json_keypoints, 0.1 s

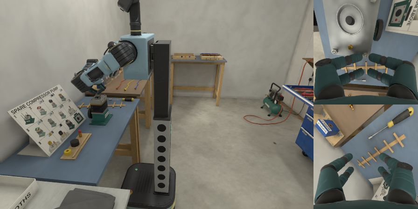R 373 -336 266, 29 -8 -95, -80 53 -29, 58, tips 18 -37 131, 19 38 131, -19 38 132, -19 -38 131. L 378 -79 175, 0 0 -100, 99 13 0, 10, tips 19 13 108, 19 -14 109, -19 -11 108, -19 11 108. Base. Camera -204 1111 667, 11 -90 -42, -99 -12 0
{"right": {"points": [337.9, -326.4, 380.1, 403.9, -357.1, 276.9, 341.5, -315.2, 254.4], "thumb": [18.4, -36.7, 131.4], "index": [18.6, 37.8, 131.4], "middle": [-18.6, 38.4, 131.6], "ring": [-18.6, -38.2, 131.4]}, "left": {"points": [377.7, -79.3, 294.6, 392.7, -77.1, 174.6, 362.8, -80.9, 174.6], "thumb": [18.6, 12.8, 108.1], "index": [18.6, -13.5, 109.0], "middle": [-18.6, -11.0, 108.2], "ring": [-18.6, 11.0, 108.1]}, "base": [0.0, 0.0, 0.000]}

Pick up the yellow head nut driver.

{"right": {"points": [311.7, -340.0, 321.5, 360.6, -372.3, 211.4, 315.3, -322.5, 198.0], "thumb": [18.4, -33.7, 130.4], "index": [18.6, 32.8, 130.4], "middle": [-18.6, 34.4, 130.5], "ring": [-18.6, -33.2, 130.4]}, "left": {"points": [377.4, -77.7, 301.1, 397.0, -75.8, 181.1, 358.0, -80.8, 181.1], "thumb": [18.6, 17.1, 108.6], "index": [18.6, -18.5, 109.5], "middle": [-18.6, -17.3, 108.8], "ring": [-18.6, 17.3, 108.7]}, "base": [0.1, -0.1, 0.000]}
